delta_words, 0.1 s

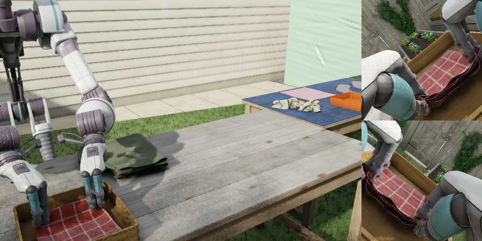R -391 533 739, 17 97 -19, 68 -25 -69, 0, tips 21 47 155, 31 65 156, 6 61 155. L -263 534 817, 8 97 -24, -30 25 92, 0, tips 23 -48 154, 28 -67 156, 6 -59 154. Base. Camera 1383, -1 33 94, 100 2 0

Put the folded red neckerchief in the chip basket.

R left 1 tipaway 0t501519494i498487495m500495498 L left 1 down 1 tipaway 0t503466485i501523490m500509495 B500500500
